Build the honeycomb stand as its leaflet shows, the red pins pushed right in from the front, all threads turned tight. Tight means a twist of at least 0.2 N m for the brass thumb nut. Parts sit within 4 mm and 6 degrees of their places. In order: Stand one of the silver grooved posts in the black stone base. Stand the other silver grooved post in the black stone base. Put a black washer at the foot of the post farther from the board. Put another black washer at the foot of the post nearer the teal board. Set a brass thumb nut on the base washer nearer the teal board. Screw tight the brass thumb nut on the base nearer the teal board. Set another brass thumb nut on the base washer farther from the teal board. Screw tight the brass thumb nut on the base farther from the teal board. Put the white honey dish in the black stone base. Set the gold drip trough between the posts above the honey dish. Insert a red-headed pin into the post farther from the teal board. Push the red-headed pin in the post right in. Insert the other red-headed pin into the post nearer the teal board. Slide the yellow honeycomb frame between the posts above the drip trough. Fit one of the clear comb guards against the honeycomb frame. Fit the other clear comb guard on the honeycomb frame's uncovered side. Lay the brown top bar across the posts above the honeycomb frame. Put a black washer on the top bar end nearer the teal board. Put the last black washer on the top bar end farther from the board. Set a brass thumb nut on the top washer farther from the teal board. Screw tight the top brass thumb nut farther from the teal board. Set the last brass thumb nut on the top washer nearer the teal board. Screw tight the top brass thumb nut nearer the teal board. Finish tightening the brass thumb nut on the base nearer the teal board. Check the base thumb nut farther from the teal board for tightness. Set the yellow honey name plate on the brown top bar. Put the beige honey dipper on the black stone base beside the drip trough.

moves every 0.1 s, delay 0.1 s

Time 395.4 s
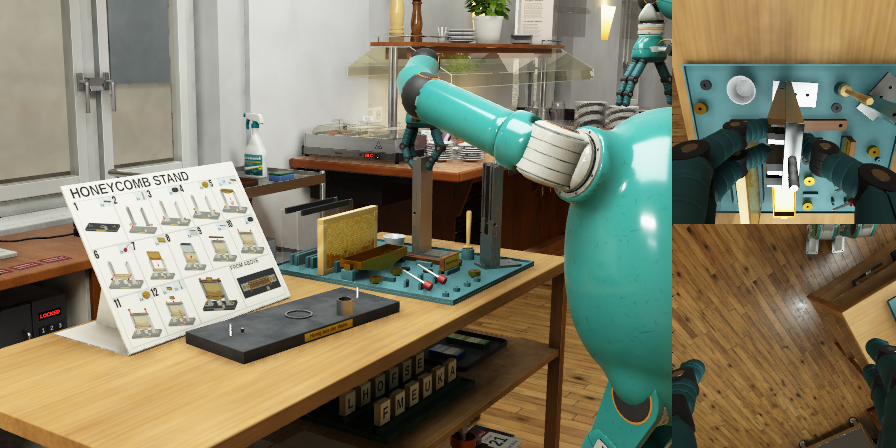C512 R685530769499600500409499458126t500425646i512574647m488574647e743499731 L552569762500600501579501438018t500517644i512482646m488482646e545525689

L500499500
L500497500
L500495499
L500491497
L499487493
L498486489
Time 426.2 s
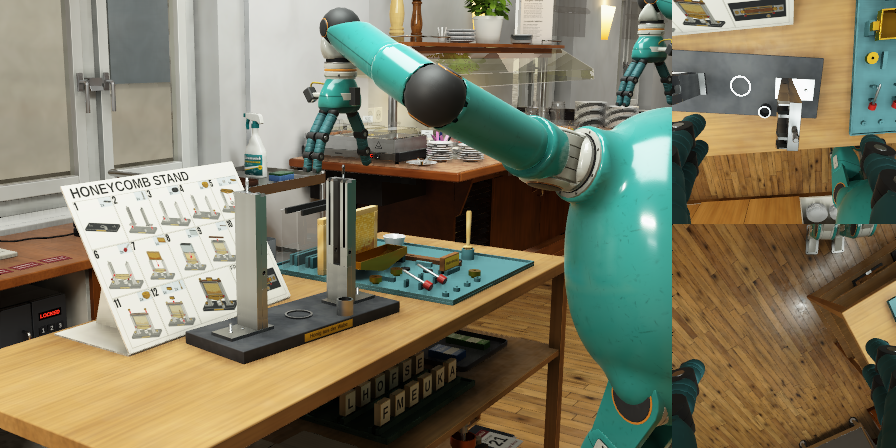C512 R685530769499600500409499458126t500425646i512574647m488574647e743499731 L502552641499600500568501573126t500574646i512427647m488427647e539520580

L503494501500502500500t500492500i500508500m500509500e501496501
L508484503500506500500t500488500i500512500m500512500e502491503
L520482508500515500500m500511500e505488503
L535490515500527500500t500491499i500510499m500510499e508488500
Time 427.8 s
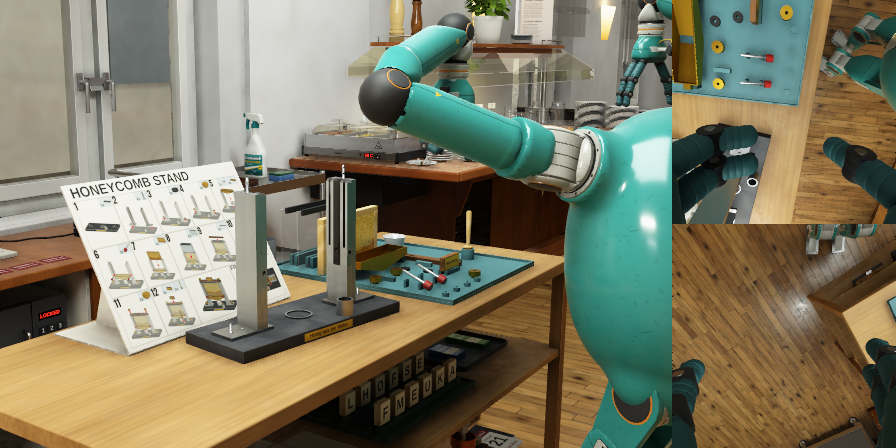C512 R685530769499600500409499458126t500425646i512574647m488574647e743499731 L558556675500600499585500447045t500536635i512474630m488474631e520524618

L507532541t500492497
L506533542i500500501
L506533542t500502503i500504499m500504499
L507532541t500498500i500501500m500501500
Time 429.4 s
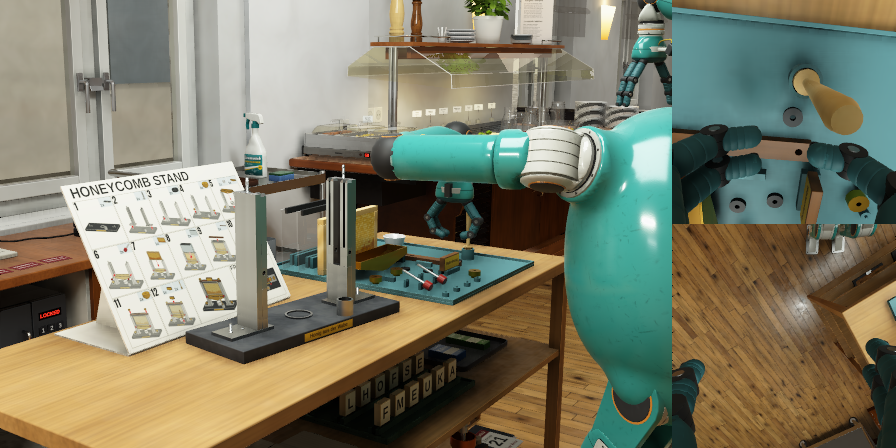C512 R685530769499600500409499458126t500425646i512574647m488574647e743499731 L569612740500600499584500446032t500525629i512476630m488476631e530556676

L500501500
hold
hold
L502510502
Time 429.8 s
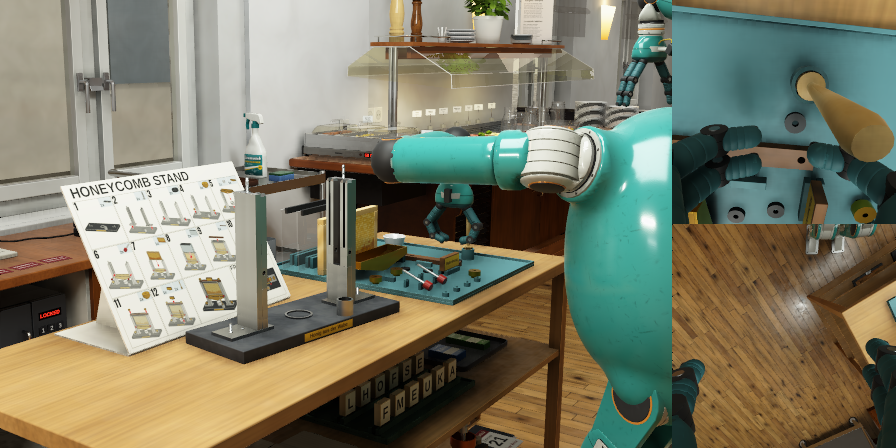C512 R685530769499600500409499458126t500425646i512574647m488574647e743499731 L569613740500600500584500446032t500525629i512476630m488476631e530556676

L504521503
L503524502500500499500
L501520502
L500512501
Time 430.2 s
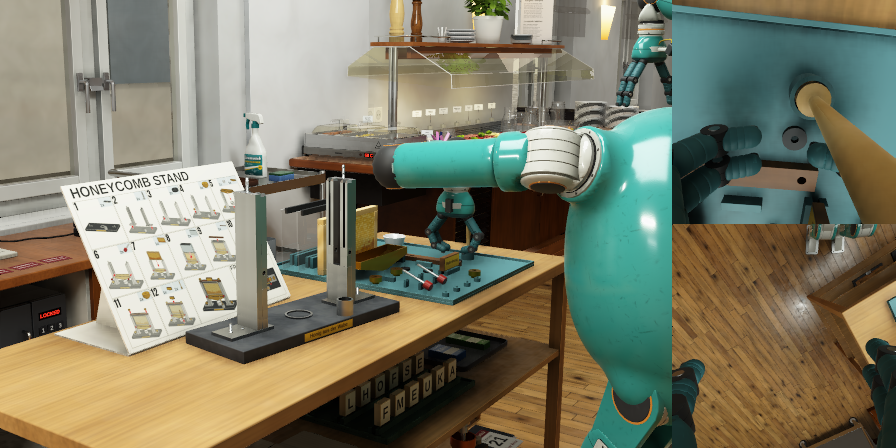C512 R685530769499600500409499458126t500425646i512574647m488574647e743499731 L570621741500600500584500446032t500525629i512476630m488476631e531560677

hold
hold
hold
L500498500
L500489500
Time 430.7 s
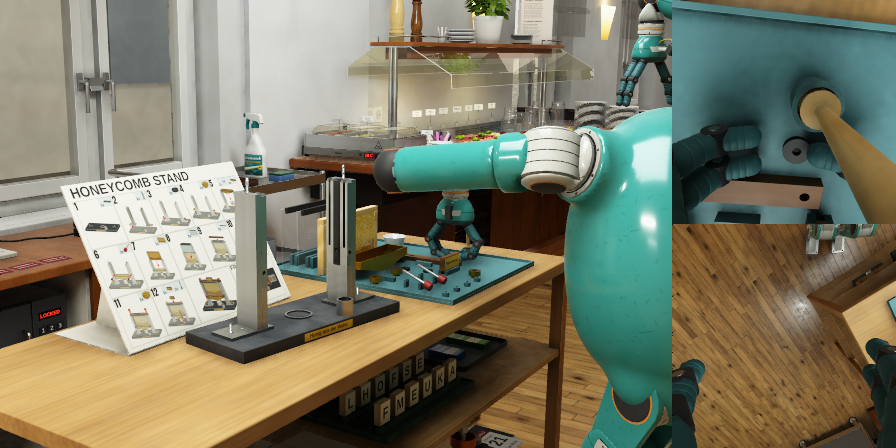C512 R685530769499600500409499458126t500425646i512574647m488574647e743499731 L570623741501600500584499446032t500525629i512476630m488476631e531561677

L500479500
L500476500
L500479499
L501488499
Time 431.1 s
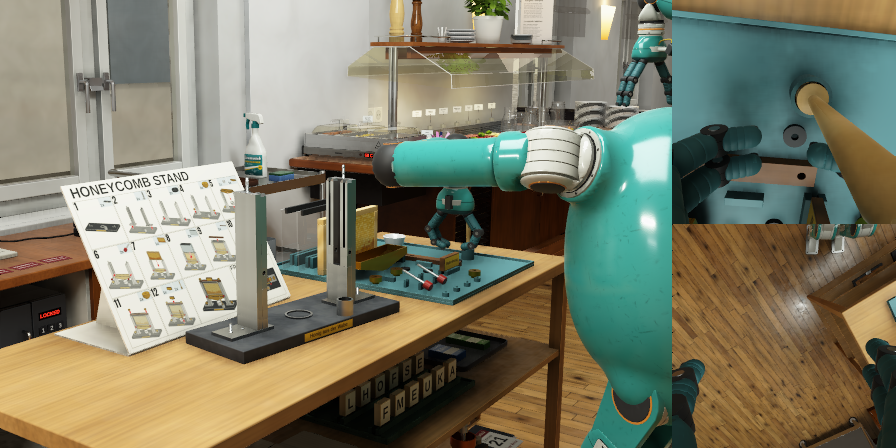C512 R685530769499600500409499458126t500425646i512574647m488574647e743499731 L570614741501600500584500446032t500525629i512476630m488476631e530556677

L500496500
hold
hold
L497496498500489500500
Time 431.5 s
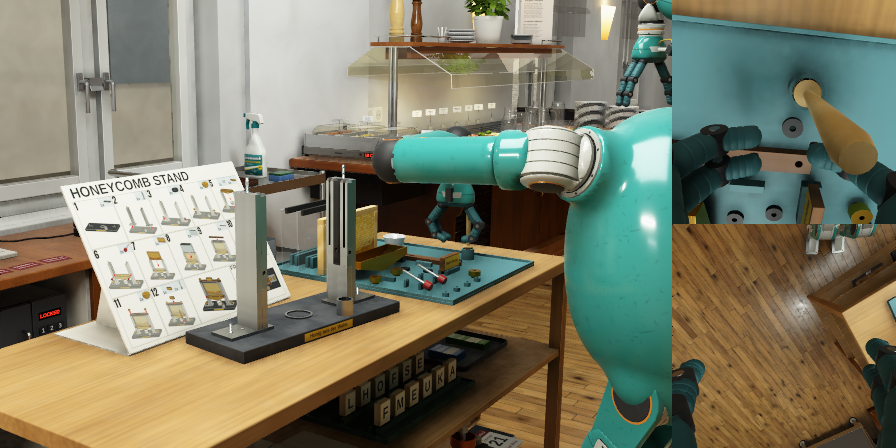C512 R685530769499600500409499458126t500425646i512574647m488574647e743499731 L570612741501600500584500446032t500525629i512476630m488476631e530556677

L493493494500477500500
L490490491500469500500
L489488490500463500500
L488487489500460500500
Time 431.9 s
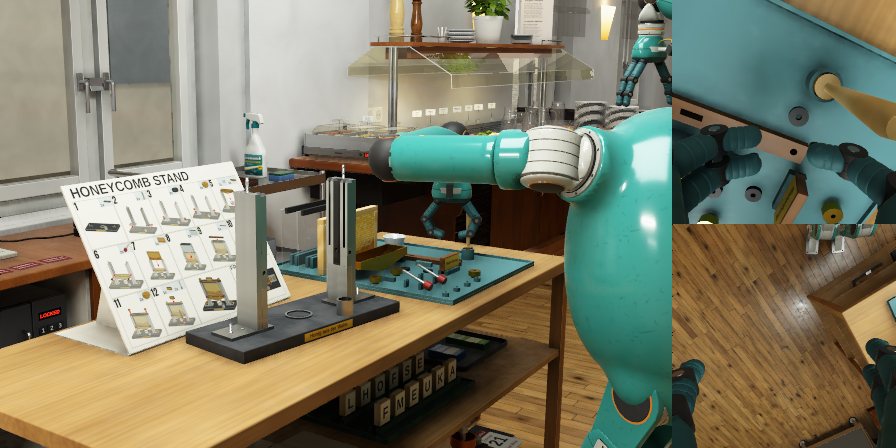C512 R685530769499600500409499458126t500425646i512574647m488574647e743499731 L566608738500600501599500488032t500525629i512476630m488476631e528554673

L488487489500459500500
L490488491499459500500
L492489492499459500500
L496491495500459500500
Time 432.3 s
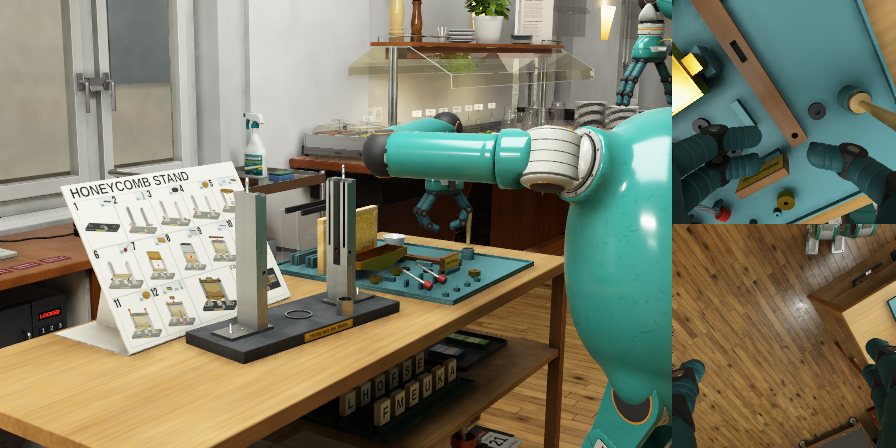C512 R685530769499600500409499458126t500425646i512574647m488574647e743499731 L562603734500600500587500548032t500525629i512476630m488476631e525551668

L501493499500459500500
L507495503499459500500
L512497506500459500500
L515500508500460500500
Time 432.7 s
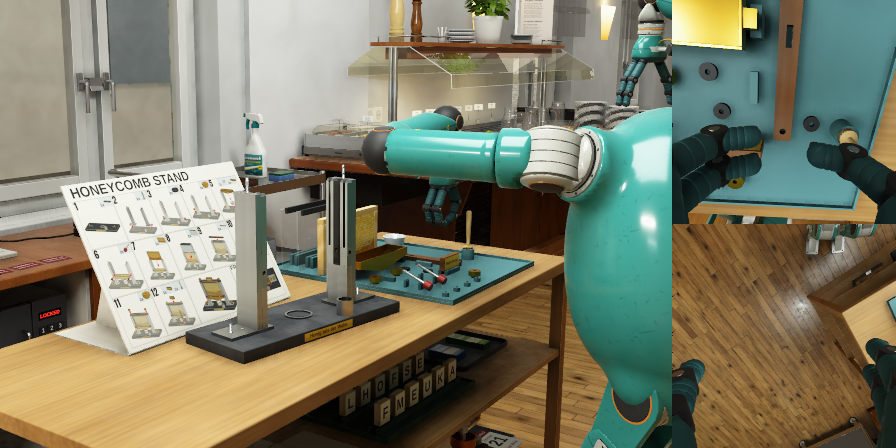C512 R685530769499600500409499458126t500425646i512574647m488574647e743499731 L564600734500600500543500590032t500525629i512476630m488476631e526550670

L515501509500460500500
L514504509500459500500
L511508507500459500500
L508512505500459500500
